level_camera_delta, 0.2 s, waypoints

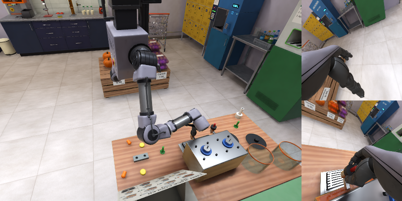R 325 836 669, -2 100 -2, 34 2 94, 33, tips 15 23 124, 23 71 125, 5 71 125, -11 40 62, -27 37 56. L 73 745 1313, 0 100 0, -65 0 -76, 96, tips 15 12 123, 26 -105 124, 5 -106 125, -16 -106 122, -40 -102 103. Base. Camera 1038, 2 64 77, 100 -3 0

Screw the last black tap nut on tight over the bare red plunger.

R501500501501559498485t501513497i499494498m500492497r500500498l500500498 L500500500500500500500 B500500500
